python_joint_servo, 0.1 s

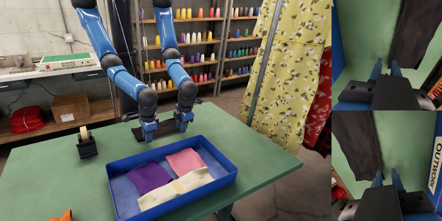R joints -13 38 48 3 -98 -77, 585 -91 37, -21 0 -98, 98 -1 -21, 28. L joints -13 38 48 3 -98 -77, 584 85 37, -21 0 -98, -98 0 21, 27. Torso joints 716. Base. Camera 1225 -290 548, -79 36 -49, 42 91 -1
right.servo_j([-0.221, 0.655, 0.846, 0.050, -1.707, -1.342])
right.gripper.move(0.028)
left.servo_j([-0.235, 0.657, 0.843, 0.046, -1.702, -1.335])
left.gripper.move(0.027)
torso.move(0.716)
base.move(0.000, 0.000, 0.000)

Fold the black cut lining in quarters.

right.servo_j([-0.226, 0.609, 0.962, 0.034, -1.713, -1.336])
right.gripper.move(0.030)
left.servo_j([-0.238, 0.612, 0.958, 0.032, -1.709, -1.332])
